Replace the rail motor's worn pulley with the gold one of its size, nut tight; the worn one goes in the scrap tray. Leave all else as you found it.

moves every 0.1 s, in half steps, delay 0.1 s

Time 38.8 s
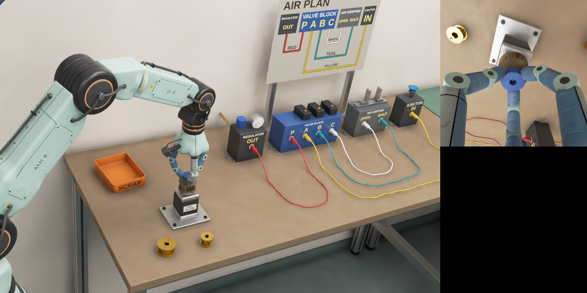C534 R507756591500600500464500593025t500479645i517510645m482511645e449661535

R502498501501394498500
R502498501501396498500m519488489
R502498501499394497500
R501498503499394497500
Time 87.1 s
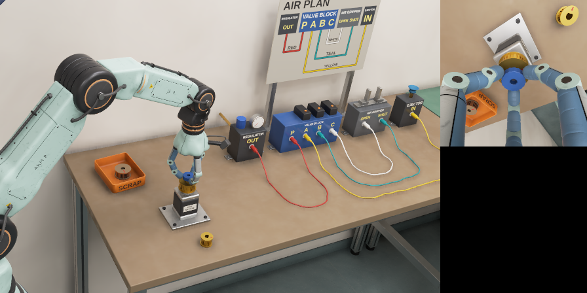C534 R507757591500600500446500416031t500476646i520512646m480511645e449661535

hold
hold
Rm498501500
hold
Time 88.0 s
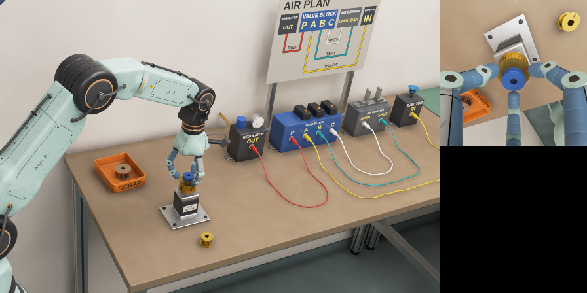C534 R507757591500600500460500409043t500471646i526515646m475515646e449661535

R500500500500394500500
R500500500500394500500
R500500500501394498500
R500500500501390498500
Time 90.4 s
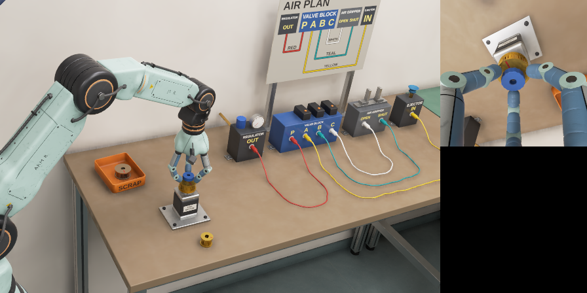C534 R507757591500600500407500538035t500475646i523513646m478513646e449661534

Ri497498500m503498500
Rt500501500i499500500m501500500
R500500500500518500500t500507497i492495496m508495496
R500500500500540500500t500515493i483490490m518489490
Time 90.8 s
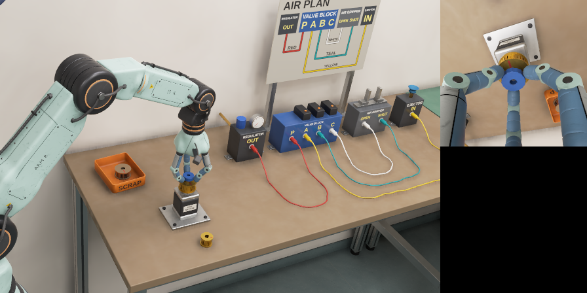C534 R507757591500600500405500532030t500477646i520512646m480511646e449661534

R500500500500568500500
R500500500500590500500i484492492
R500500500500600500500t500515493i482491491m517488490
R500500500502602501500t500517492i479490489m520486488
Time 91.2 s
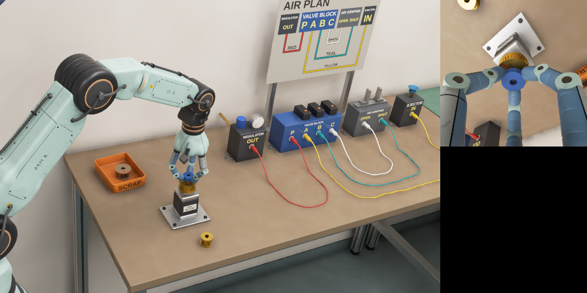C534 R507757591500600500431500572026t500479645i518510644m483511645e449661535

R500498500501602503500t500519490i477488486m522484485
R500498500501600503500t500520490i476488486m523483484
R500500500500602500500i477488486
R500498500500602500500m522484485
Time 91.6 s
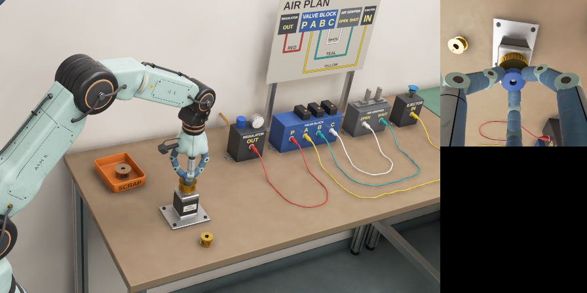C534 R507757591500600500500500600025t500479645i517510644m483511645e449661535

R500498500502602501500t500519490i478489487
R500500500502600501500
R498500499502600501500
R500498500500602500500
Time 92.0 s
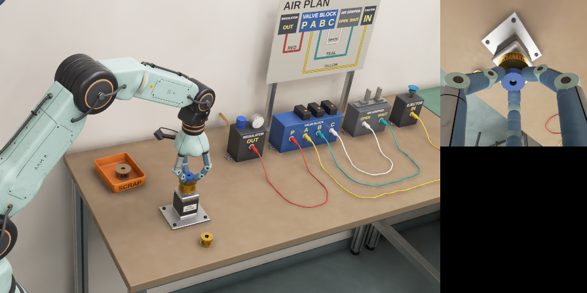C534 R507757591500600500570500571025t500479645i517510644m483511645e449661535

R500498500499600502500
R500500500502600501500
R498500499502600501500m522483484
R498498499502600501500
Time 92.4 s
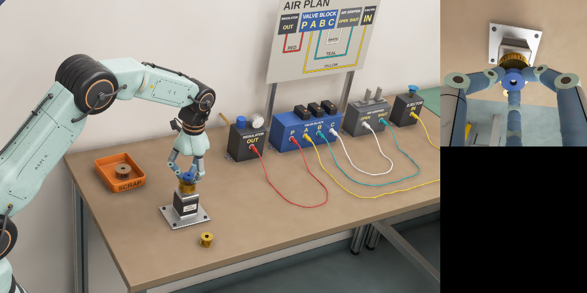C534 R507757591500600500600500493025t500479645i517510645m483511645e449661535

R500500500500600500500
R498500499500602500500
R498498499502600501500i477488486m522482484
R500500500502600501500
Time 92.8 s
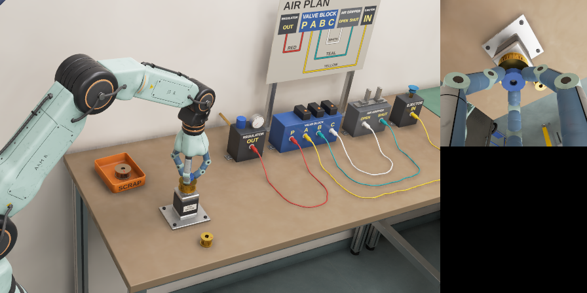C534 R507757591500600500573500432025t500479645i517510645m483511645e449661535

R497500501500602500500
R497498501500602500500
R499500502502600501500
R499500502502596501500
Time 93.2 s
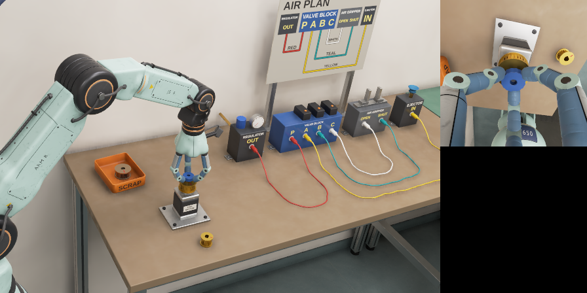C534 R507757591500600500505500400025t500479645i517510645m483511645e449661535

R499498502500578500500
R499498502500554500500t500515493i482491490m517487489
R499500502500528500500t500505498i494497497m506495497
Rt500499500i501500500m499500500
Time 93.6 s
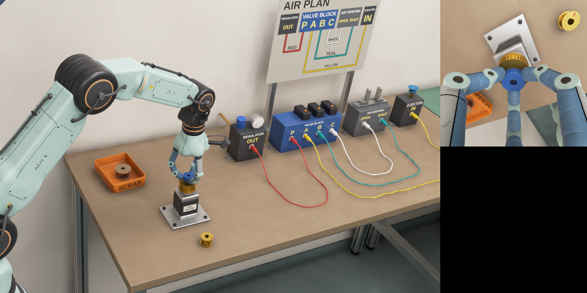C534 R507757591500600500449500414025t500479645i517510645m483511645e449661535

Rt500497500i502501500m498501500
Rt500495500i503502500m496502500
R500500500
Rt500498500
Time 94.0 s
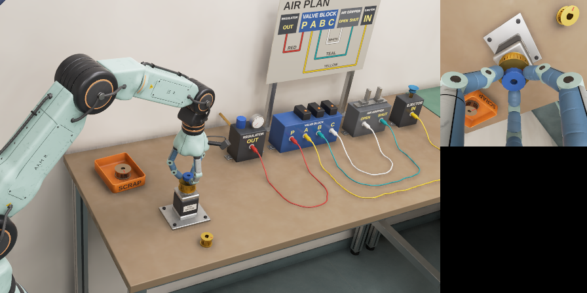C534 R507757591500600500446500416032t500476645i520511645m480512645e449661535

Rt500499500i502501500m498501500
Rt500498501i503502501m497501501
Ri503502501m497501501
Rt500498501i503502501
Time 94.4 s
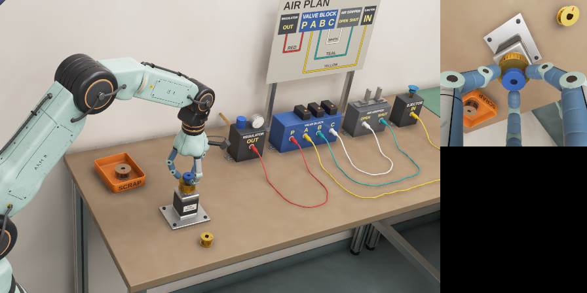C534 R507757591500600500446500416039t500472646i523513645m477514646e449661535

Ri502501501m498501501
Rt500499500
R500500500500498500500t500499500m499500500
R500500500500482500500
R500500500500458500500
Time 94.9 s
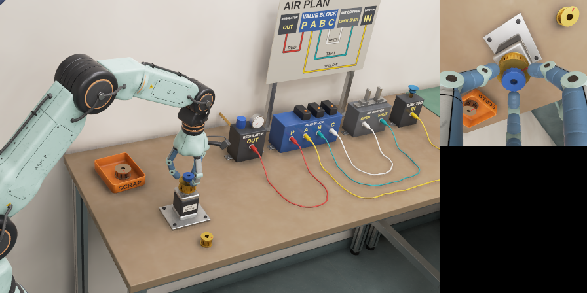C534 R507757591500600500451500413043t500470647i526515647m475515647e449661535

R500500500500430500500
R500500500500406500500
R500500500500396500500
R500500500498392499500
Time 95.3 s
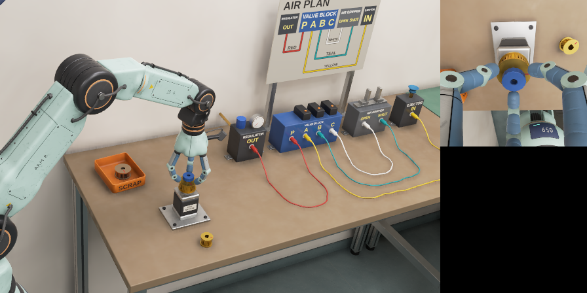C534 R507757591500600500504500400043t500470647i526515647m474515646e449661535

R500500500498394499500
R500500500500394500500
R500500500500394500500
R500500500500392500500
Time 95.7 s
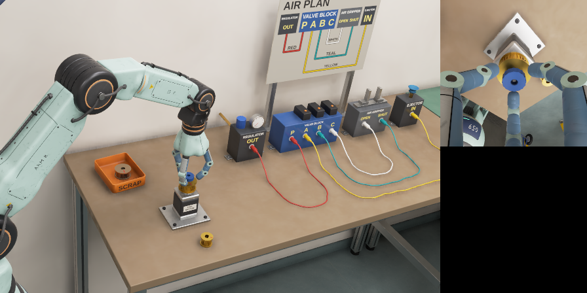C534 R507757591500600500575500434043t500470647i526515647m474515646e449661535

R500500500500392500500
R500500500501394498500
R500500500501396498500
R500498500498392499500
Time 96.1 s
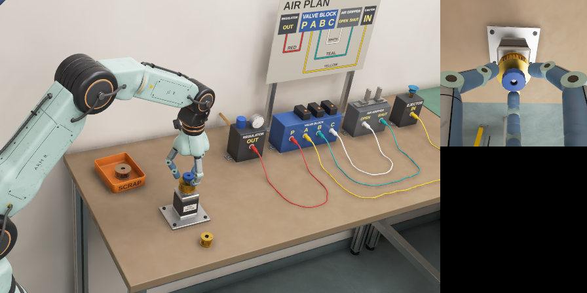C534 R507757591500600500599500510043t500470647i526515647m474515646e449661534

R500500500498394499500
R500500500500394500500
R500500500500394500500
R500500500498396499500
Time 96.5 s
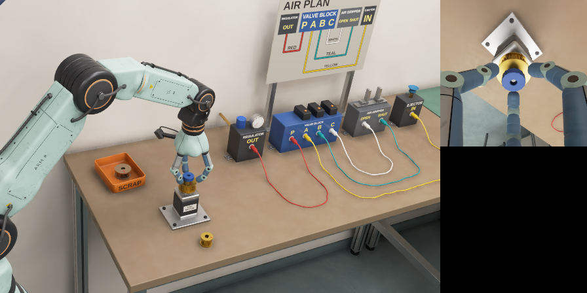C534 R507757591500600500561500579043t500470647i526515647m474515646e449661534

R500500500498394499500
R500500500500394500500
R500500500500392500500
R500500500499392497500
